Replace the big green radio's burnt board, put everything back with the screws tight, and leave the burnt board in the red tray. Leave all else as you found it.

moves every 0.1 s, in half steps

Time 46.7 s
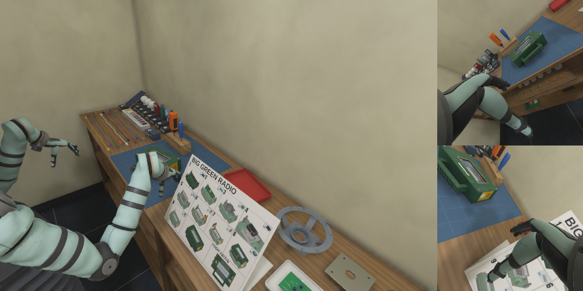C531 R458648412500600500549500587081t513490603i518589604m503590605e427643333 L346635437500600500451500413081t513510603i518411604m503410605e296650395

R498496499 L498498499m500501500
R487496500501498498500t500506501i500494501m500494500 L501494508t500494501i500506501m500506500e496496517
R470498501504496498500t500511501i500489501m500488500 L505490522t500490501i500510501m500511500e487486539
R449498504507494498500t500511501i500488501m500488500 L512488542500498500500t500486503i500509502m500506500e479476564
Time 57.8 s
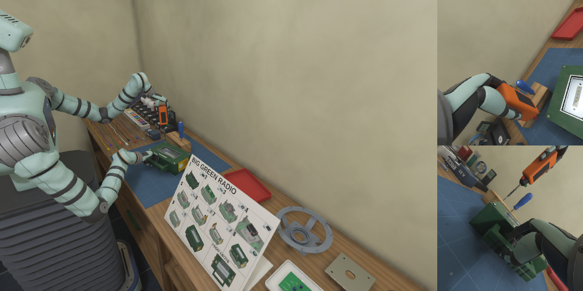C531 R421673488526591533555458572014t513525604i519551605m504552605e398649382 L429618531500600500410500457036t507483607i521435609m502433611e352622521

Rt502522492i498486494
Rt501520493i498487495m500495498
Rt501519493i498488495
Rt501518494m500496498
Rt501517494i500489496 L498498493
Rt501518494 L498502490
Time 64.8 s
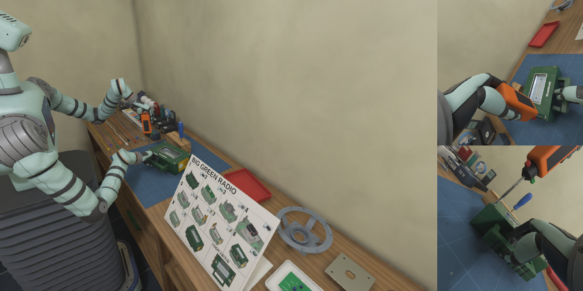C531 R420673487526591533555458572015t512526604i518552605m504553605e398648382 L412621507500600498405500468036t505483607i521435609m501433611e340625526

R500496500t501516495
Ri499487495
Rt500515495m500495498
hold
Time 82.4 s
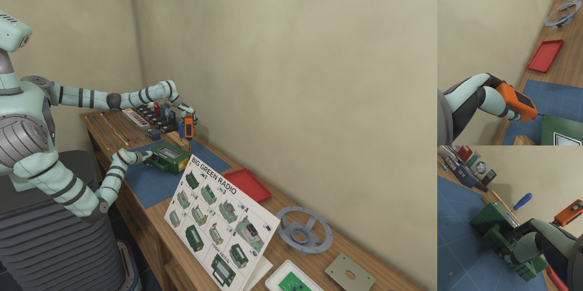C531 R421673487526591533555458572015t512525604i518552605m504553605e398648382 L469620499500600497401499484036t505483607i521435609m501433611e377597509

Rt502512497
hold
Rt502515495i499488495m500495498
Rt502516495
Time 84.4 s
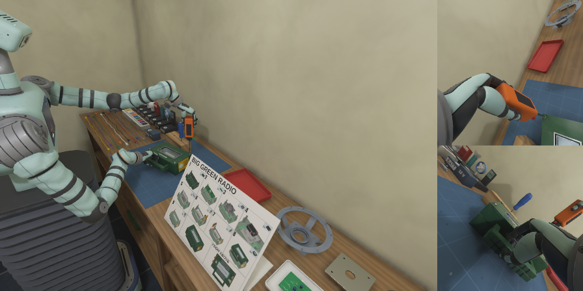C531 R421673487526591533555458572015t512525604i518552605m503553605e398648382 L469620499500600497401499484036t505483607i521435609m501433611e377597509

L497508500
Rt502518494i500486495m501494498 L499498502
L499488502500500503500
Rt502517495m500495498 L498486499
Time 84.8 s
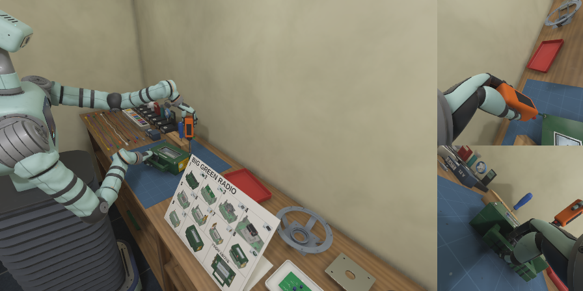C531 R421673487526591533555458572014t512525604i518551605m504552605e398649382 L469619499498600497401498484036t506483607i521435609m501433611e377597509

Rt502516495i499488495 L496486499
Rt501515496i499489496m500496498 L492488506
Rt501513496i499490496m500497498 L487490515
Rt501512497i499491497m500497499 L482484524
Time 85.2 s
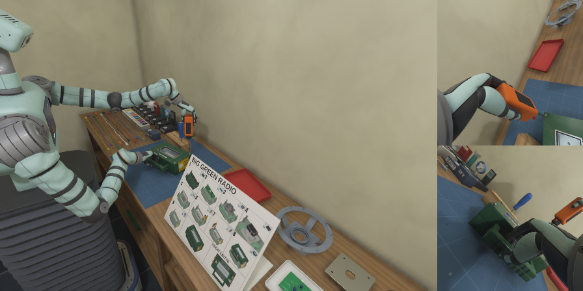C531 R421673487526591533555458572015t513524604i519551605m503552605e398649382 L468618501498600497401498484036t506483607i521435609m501433611e376597510

Rt501511497 L473480532501496498500
Rt501512497 L449482535500490500500
L428488535500482500500
Rt501511497 L413492536500476500500
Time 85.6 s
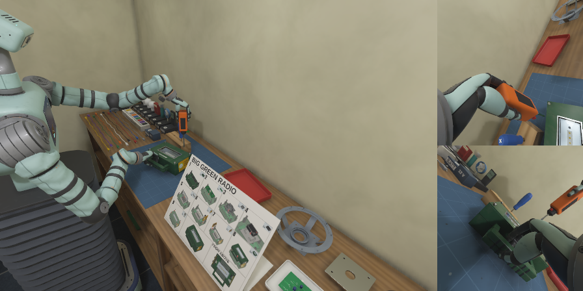C531 R421673487526591533555458572015t513524604i518551605m503552605e398649382 L460615507499600497402498478036t506483607i521435609m501433611e369601518

Ri499491497 L408494537502474501500
Rt501510497i499492497m500498499 L404494539500474503500
L407494541500474503500
L415496551500472503500
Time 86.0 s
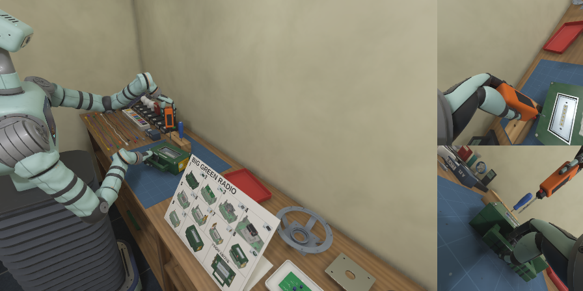C531 R421673488526591533555458572015t512524604i518551605m503552605e398648381 L438615517500600498409499458036t506483607i521435609m501433611e356608528

Rt501514496i499490496m501496498 L430496564500468503500
Rt502518494i499487495m501495497 L466496579500470503500
Rt502519494i499486495m500494498 L501496591502472501500
Rt503521493i499485494m500494498 L527494592502476501500
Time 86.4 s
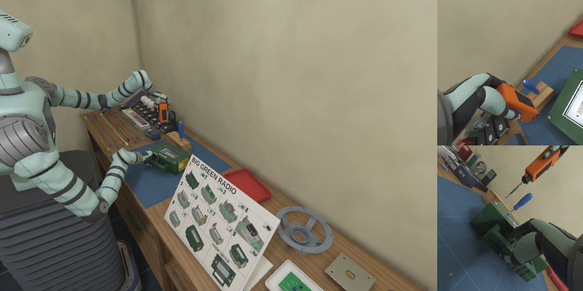C531 R421673488526591533555458572015t512525604i517551605m504552605e398648382 L430615534500600498421499439036t506483607i521435609m501433611e348608534

Rt503522492 L536494587500480500500
Rt503521493i500485494 L535494572501482498500
Rt502519494i501487495m500495498 L527494557503486500500
Rt502517495m500496498 L518496537503490500500
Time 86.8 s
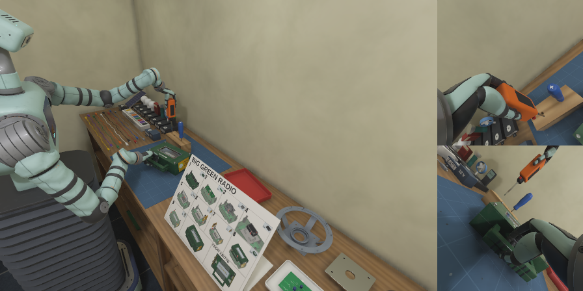C531 R421673488526591533555458572014t512525604i518551605m503552605e398648382 L437615551499600497430497429036t506483607i521435609m501433611e353602534

Rt502515496i499489496 L512498520
Rt502513497i499491497m500497499 L503500508
Rt501511497 L500500500
Ri499492497m500498499 L498500496
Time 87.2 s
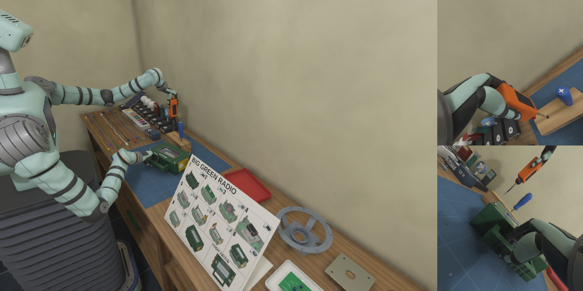C531 R421673488526591533555458572015t512524604i518551605m503552605e398649382 L439616554500600498431498427036t506483607i521435609m501433611e354601533

Rt501509498i499493498 L498500496
Rt501508498
Rt501509498
Ri500492497
hold
Ri500493497
hold
Rt501511497i500492497
Rt502513496i499490497m501497499 L498494496
Rt502515495i499489496m501496498
Rt502516495i499488496
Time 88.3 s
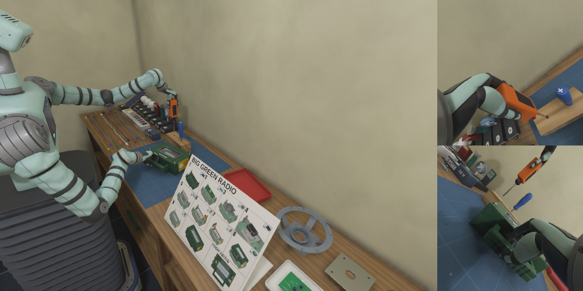C531 R421673488526591533555458572015t512525604i517551605m504552605e398649381 L439617554500600498431498427036t506483607i521435609m501433611e354601533

Rt502516495m500495498 L500494497
Rt502517495i500487495
Rt501508498i500494498m500498499 L498498496
R498494499t500499500i499500500m501500500 L495506493500498497500
Ri499501500m500501500 L495510493
R498494499t500499500i500502500m500502500 L495512496501500498500
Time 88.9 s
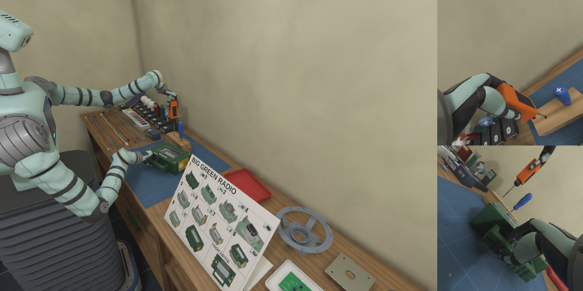C531 R421673488526591533555458572018t512523604i517552605m504553605e398648382 L439619554501600498432499427036t506483607i521435609m501433611e353603533

R500492497t500499500i500502500m500503500 L495516496
Rt500498500i500504500m500504500 L497514497
R500488497t501493500i500508500m500508500 L500514497
R498480499t501492500i500508500 L498518496
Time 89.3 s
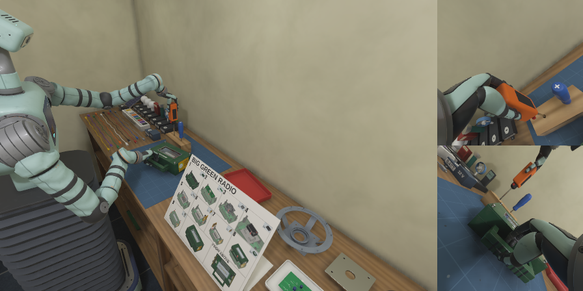C531 R421672488526591533555458572023t512521604i517556605m504557605e398648382 L439623554501600498432499427036t506483607i521435609m501433611e352605533

R498466499t501496500 L498526496
R500452497 L497542497
R501446498t500501500e508496509 L497560500
R503448503e508496512 L502560504
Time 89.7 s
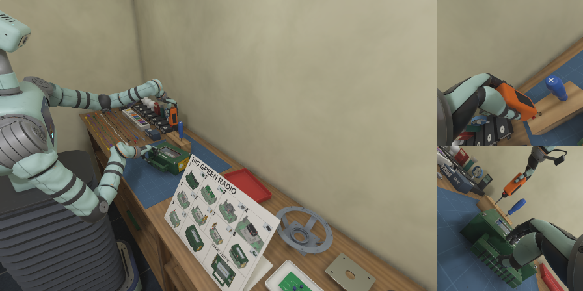C531 R420662487526591533555458572034t513516604i517562605m504562605e399648383 L438631553501600498432500427036t506482607i522435609m501432612e351609532

R500456500e504496511 L502532501
R495470496e502498507 L497514497
R494482495 L495504493
R498490496
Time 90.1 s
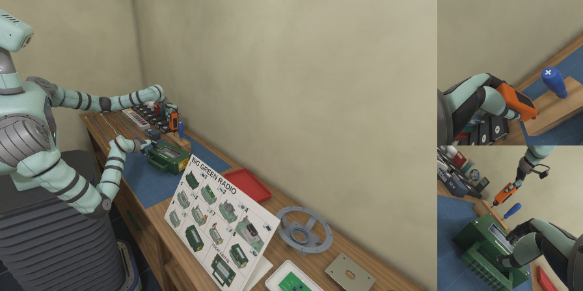C531 R420656488526591533555458572034t513516604i517563605m504562605e399648384 L438637554501600498432499427036t506483607i521435609m501433612e349611531

R500496497
hold
hold
hold
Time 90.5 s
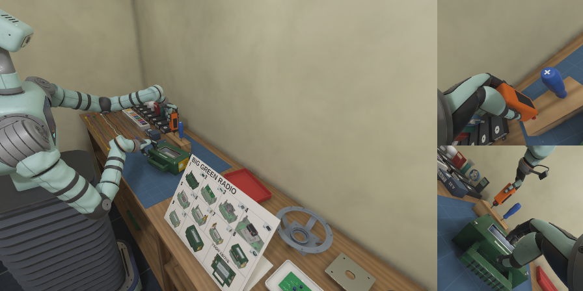C531 R421656488526591533555458572034t513516604i517563605m504562605e399648384 L439638554501600498432499427036t506483607i522435609m501433612e349611531

hold
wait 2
L500496497t507476496i499509499m500512498
L500498497t502493500i500503500m500504500
L497496497t499500500i500499500m500499500
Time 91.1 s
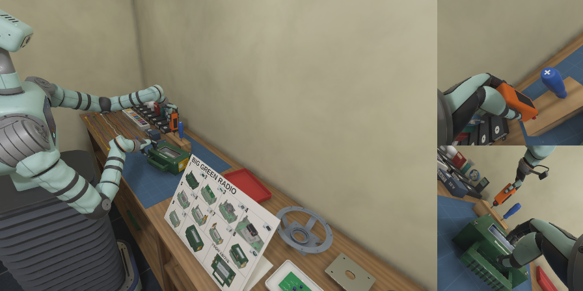C531 R420656487526591533555458572034t513516605i517563605m504562605e399648384 L439638554501600498432499427037t507483607i522434609m501433612e350611531

L497494497t499501500i500499500m500499500
L500492497t499501500i500499500m500498499
L500486497t500501500i500498499m500498499
L498478496t501506500i498497498m501497497
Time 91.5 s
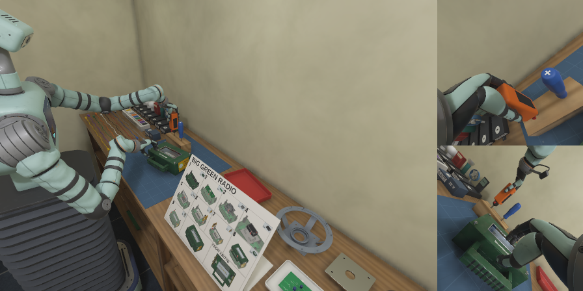C531 R421656488526591533555458572034t513516604i517563605m504562605e399648384 L439637554501600498432499427043t505487607i522432609m501430611e350611531

R498496496 L496472499t505517498i498493495m502494495
L489472509t506520497i497489497m502490495
L479474521t505516497i498488498m501488496
L462482541t503510498i498491500m501492498
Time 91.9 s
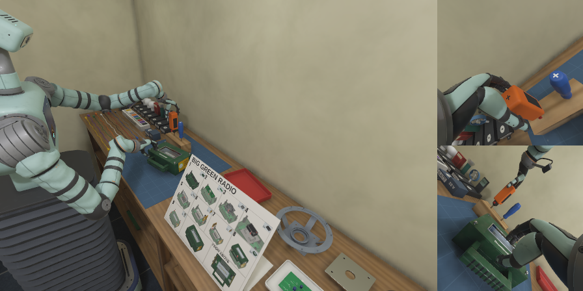C531 R421656487526591533555458572034t513516604i517563605m504562605e399648384 L436631556501600498432500427071t511504605i519422605m503420606e348609533

L453494555496500499500m500497500
L461508546485502493500t501503499i500499500
L475518526476502485500m500501500
L491520511470502482500
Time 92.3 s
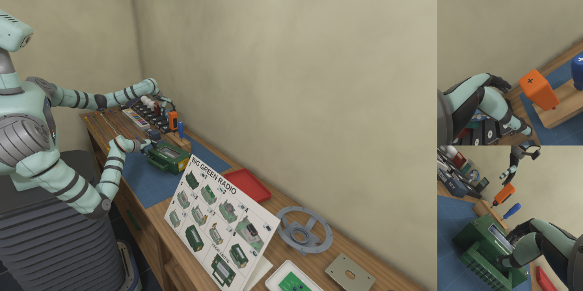C531 R420656487526591533555458572034t513516605i517563605m504562605e399648384 L429633566507599488431496428079t513509603i518418605m503417605e340610537

L499522502470502482500t500501500i500501501
L501524498470502482500
L500522497469502481500
L498524499469502481500t500498501
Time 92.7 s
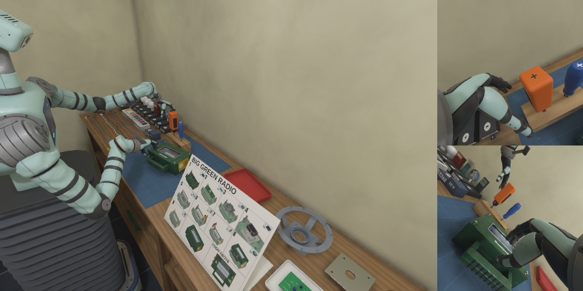C531 R421656487526591533555458572034t513516605i517563605m504562605e399648384 L429639565519591464428488431080t512511603i518418606m503418605e338613536

L500524500469502481500t500497501
L501524498469502481500t500496501
L502526494472502481500t500495501
L513532482476500485500t500495500
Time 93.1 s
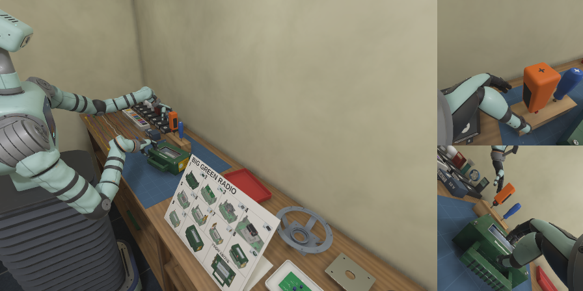C531 R420656487526591533555458572034t513516604i517563605m504562605e399648384 L430645565531577444425483436075t513506604i518419606m503418605e338616534

L526538467481500489500t500497500
L531534458488500492500
L531526458497500497500
L523514467
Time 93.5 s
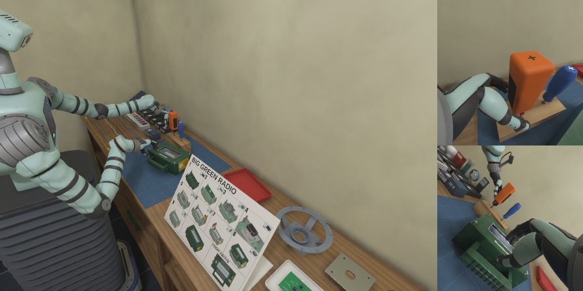C531 R421656487526591533555458572034t513516604i517563605m504562605e399648384 L437652557535569436424481438072t513503604i518419606m503418605e342620529

L515504476
L508500488
hold
hold
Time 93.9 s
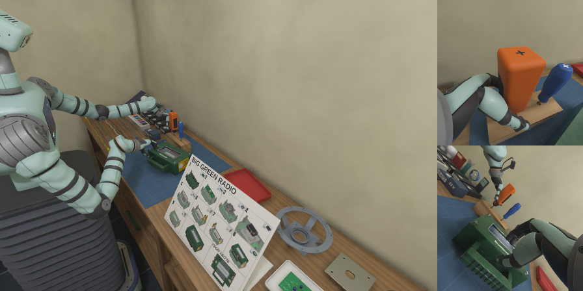C531 R420656487526591533555458572034t513516605i517563605m504562605e399648384 L439654554534569437424481438072t513503604i518419606m503418605e344620528

hold
Lt500494500i500504500m500506500
Lt500489500i500510499m500512500
Lt500488500i500510499m500512500
Lt500490500i500510500m500504501
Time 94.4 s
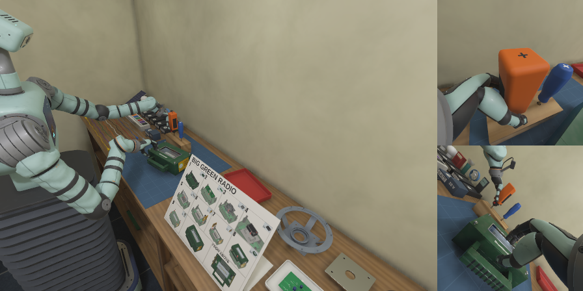C531 R421656487526591533555458572034t513516605i517563605m504562605e399648384 L439654554535569437424481438053t513493605i518429605m503426605e344620528

Lt500498500i500499500m500501500
Lt501494500i499502500m500504499
Lt501488499i499506500m500508499
Lt501486499i500508500
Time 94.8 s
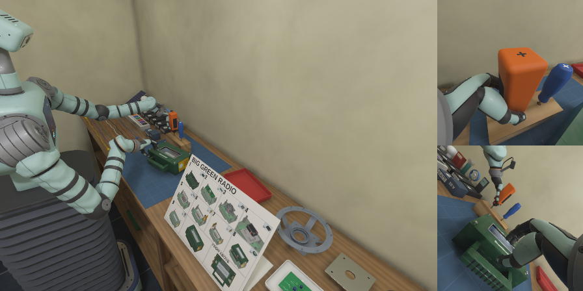C531 R420656487526591533555458572034t513516605i517563605m504562605e399648384 L439654554535569437424481438045t513487604i517433605m503427605e344620528

Lt501483497i500511498m500513498
Lt500483497i500512498m500511499
Lt499487497i500509498
Lt499491499i500506500m500505500
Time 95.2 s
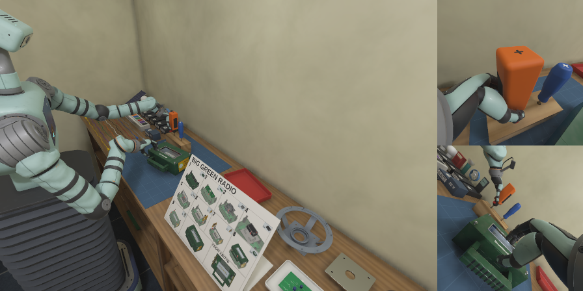C531 R420656487526591533555458572034t513516605i517563605m504562605e399648384 L439654554534569437424481438038t513485604i517436605m503434605e344620528

Lt499493499i500503500m500504500
R503496497500500503500t500495500i500505500m500506500 Lt500496500i500502500m500502500
R513496498499500504500t500489500i500511500m500511500e520492501 L500494497t500499500i500500499m500500499
R524496497498500506500t500484500i500516500m500516500e537484503 Lt501500500i500499500m500499500
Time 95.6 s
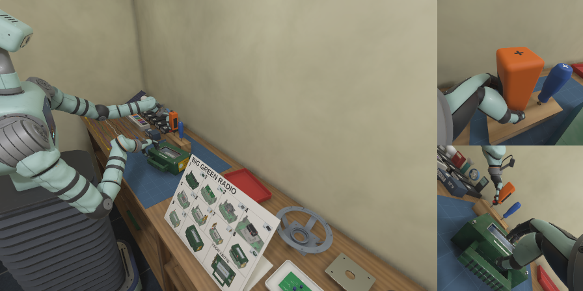C531 R422656487524591533556459572048t513509605i517570606m504570605e401647384 L439653555535569437424481438041t513487605i517435605m503433605e344620528

R535494496495502509500t500482500i500517500m500517500e543480502 L501494498t500501500i500499500m500498500
R542492494494502510500t500483498i500514499m500517499 L501494498t500501500i500498500m500498500
R545492497494500510500t500489498i500510498m500511499 L501494498t500502500i500497500m500497500
R548494496494500513500m500506500 L495494503t501508500i500491500m500492500
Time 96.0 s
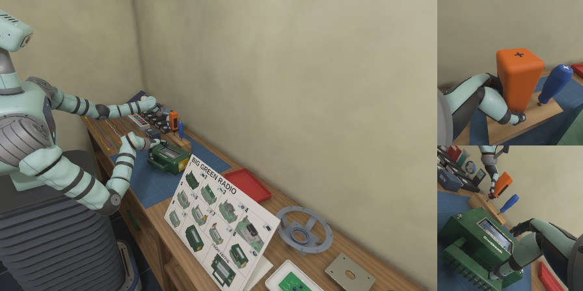C531 R430655487518594529559466573081t513492604i517586605m504588605e409643385 L439653555535569437424481438045t513489605i517433605m503431605e344620528

R548492496494500513500 L485490511t501516499i500486500m500487500
R546494495492500512500 L475484523t500519499i500483500m500484500
R546494495492500512500 L462474536t500515498i500485499m500486500
R548492496494500513500 L454470526506498502500
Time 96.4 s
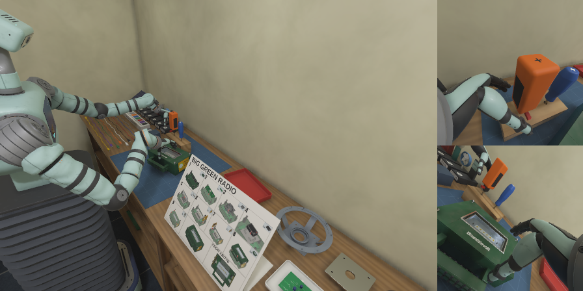C531 R442655486507597523562478575081t513490603i517589604m504590605e415639387 L433650561535570437424481437081t513510603i517412605m503412606e341619531

R548492496494502513500 L453472497513494509500
R546492495494502510500 L456484459522492514500
R546492495494500510500 L465498428528490516500
R548492493492500512500 L470506412530490518500
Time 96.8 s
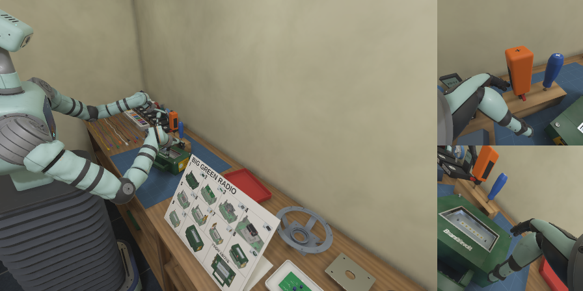C531 R452654486498598518564488576081t513490603i517589604m504590605e421633390 L424648552531583454431486429081t513511603i517411604m503410606e327624532

R549492495494500513500 L473508408528490519500
R549494495495500512500 L475508410528490519500
R549498495494502510500 L476510408530490520500
R538508496494502510500 L475512413528490519500i501500500
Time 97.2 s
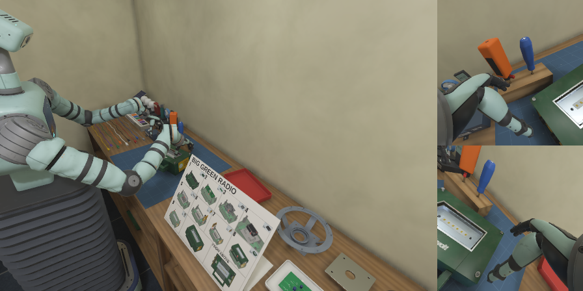C531 R463654485489599513565498576081t513490603i517589604m504590605e427627393 L418651534521595477439494421081t513511603i517411604m503410606e322630528

R521520497 L475514418528490516500
R510526498499500502500 L482522438521492513500
R503524497 L490536468512496508500
R498516499 L495538488
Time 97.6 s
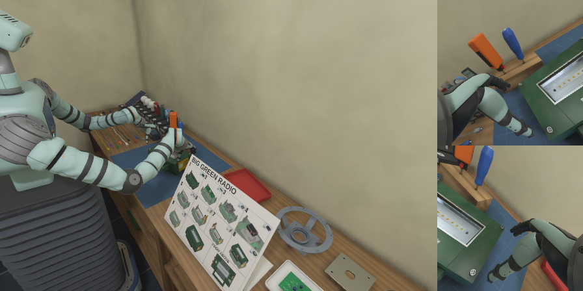C531 R465660485486598511565500576081t513490603i517589604m504590605e427626394 L415658524515598491443501418081t513511603i518412605m503410606e324635522

R497508500 L498524496
R498502499 L500510497
hold
hold
hold
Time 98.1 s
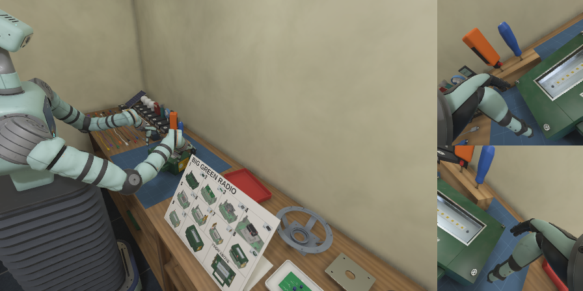C531 R465661485487598512565500576081t513490603i517589604m504590605e427627394 L415661524515598490443500418081t513511603i518412605m503410606e323636521

Lt500501500i500495498m500496499
Lt500502500
hold
hold
Lm500499500
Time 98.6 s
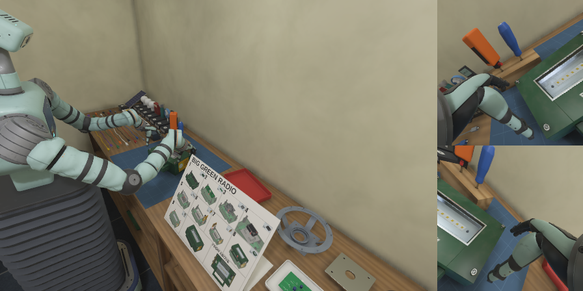C531 R465661485487598512565500576081t513490603i517589604m504590605e427627394 L415661524515598490443500418081t513513602i518408603m503407605e323636521

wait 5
Rt500502501i500501500m500504499
Rt500498499i501504499
hold
Rt500498499
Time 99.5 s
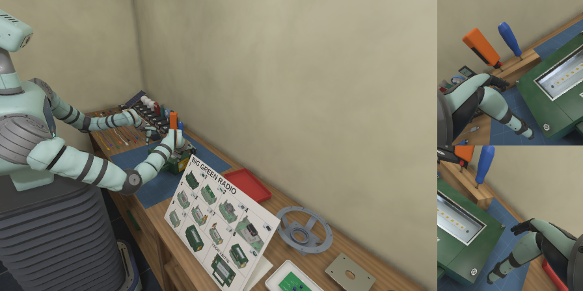C531 R465661485487598512565500576081t513488602i518592603m504593605e427627394 L415661524515598490443500418081t513513602i518408603m503406605e323636521

hold
hold
hold
hold
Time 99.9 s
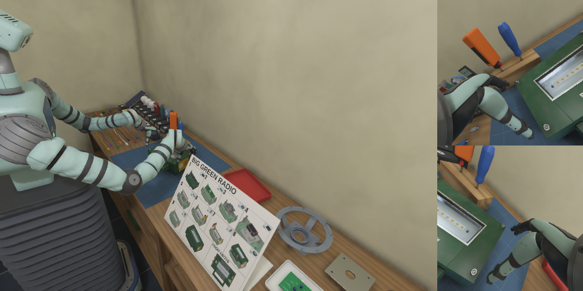C531 R465661485487598512565500576081t513488603i518593603m504593604e427627394 L415661524515598490443500418081t513513602i518408603m503406605e323636521

hold
hold
R497510500 L498510499
R496524502 L500524500499500502500
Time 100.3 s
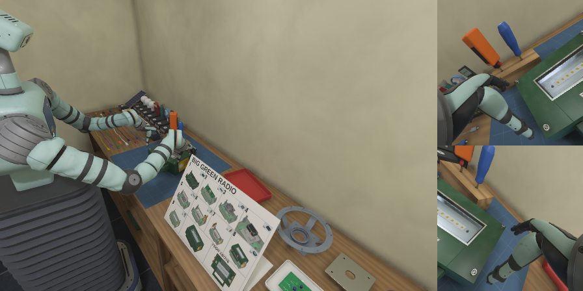C531 R465661485487598512565500576081t513488602i518593603m504593604e427627394 L415661524515598490443500418081t513513602i518408603m503406605e323636521

R496532502 L501534498
R494536500 L501536496
R493524502 L502522494
R490506505 L505506494
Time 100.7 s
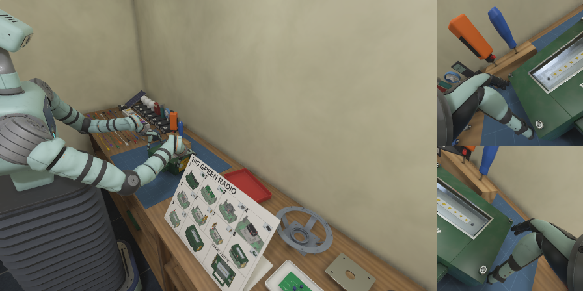C531 R464669486487598511565500576081t513488602i518593603m504593604e425628395 L415669523514599490443499418081t513513602i518408603m503406605e322637520

R490498505 L508498491
R490496505 L508496491
R490496505t501500500 L507496492
R490496505t504503501 L507498492i501498499
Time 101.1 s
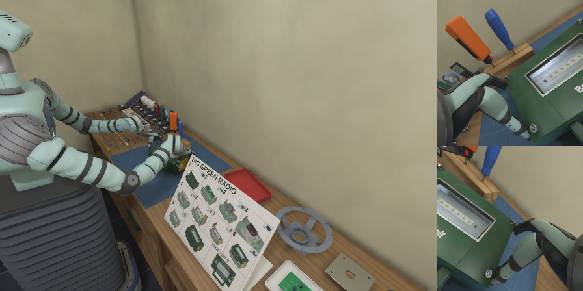C531 R463669487487598511565500576081t510488602i517593603m504593604e424629396 L417669522514599490443499418081t511513602i516408603m503406605e324637519

R490496505t507506502i502500500 Lt505500500i503498499
Rt511509503i505500500 Lt508499501i506497499
Rt515511503i507499500 Lt512498501i509496498
Rt517510502i509499500 Lt515495502i511494497
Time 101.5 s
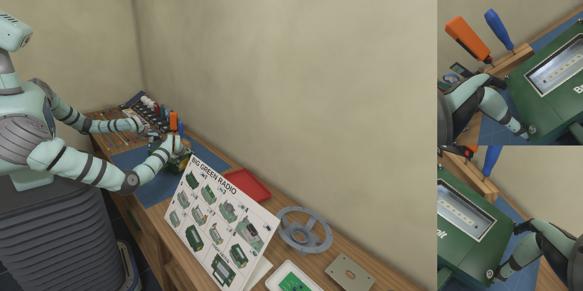C531 R463669487487599511565500576081t510491603i517593603m504593604e424629396 L417669522514599490443499418081t510513602i517407603m503406605e324637519

Rt519508501i510500499 L504496493t517494501i512494496
R490494505 L507494492
R489490507 L507490492
R488482508 L508480491t501503499i498503501
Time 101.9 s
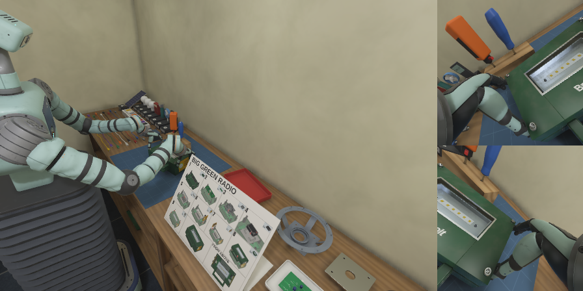C531 R463669486487599511566500576081t513493604i519594602m504593604e424629396 L417669522513599490443499418081t513510603i520405602m503406605e324637519

R488474508 L508474491t501502500i496506502
R488478508 L506478490t503500500i496506502
R489484507 L502486491t510497501i501501500
Lt516496501i507496498
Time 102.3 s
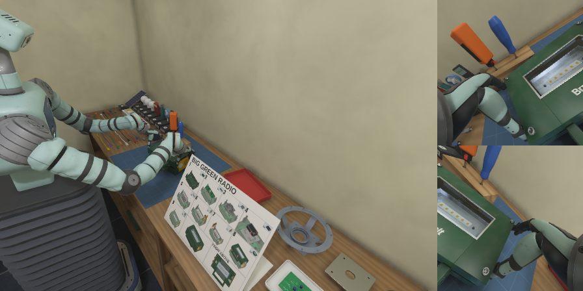C531 R463666486487599511565500576081t515493604i521593603m504593604e425628396 L417665522514599490443500418081t507512602i512410603m503406605e325637519

Lt522493502i514491496
L504494493
hold
Lt504505499i502502501
